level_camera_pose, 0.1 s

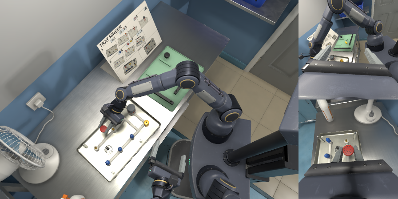R -205 1067 299, -50 66 -56, -75 0 66, 34. L 101 840 146, 28 34 90, 86 34 -39, 110. Camera 1217, 2 92 40, 100 -2 0
R449767325450566444425500566034 L525710286528534590586534461110

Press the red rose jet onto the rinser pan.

R442769315454565440421500561024
